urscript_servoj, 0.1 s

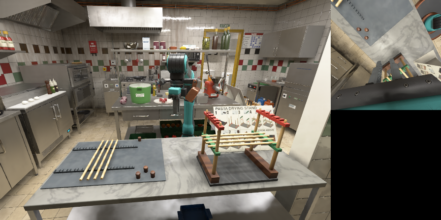R joints 41 6 68 0 106 -85, 537 -410 334, 0 0 -100, -70 72 0, 23. Base. Camera 1146 -753 589, -85 40 -34, 42 91 0
servoj([0.7123, 0.1117, 1.1783, 0.0035, 1.8526, -1.4831])
rq_move(203)
set_base([0.000, 0.000, 0.0000])

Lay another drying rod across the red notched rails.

servoj([0.8049, 0.0961, 1.2808, -0.0056, 1.7592, -1.3770])
set_base([0.000, 0.000, -0.0001])
